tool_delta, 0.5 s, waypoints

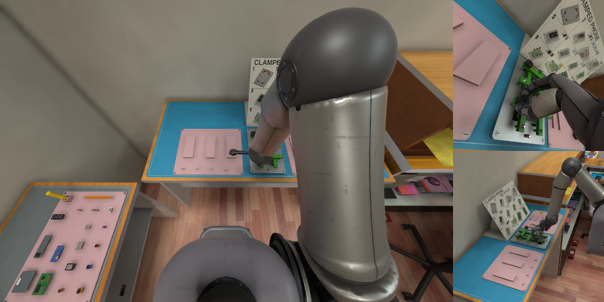R 122 545 312, 0 100 0, 36 0 93, 19, tips 14 23 104, 20 53 105, 5 55 106, -9 36 46. Base. Head 0 59. Camera 602, 0 86 51, 100 0 0

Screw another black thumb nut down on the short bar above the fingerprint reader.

R497499501501501409512t498495500i499508500m500506500r500498505 B500500500
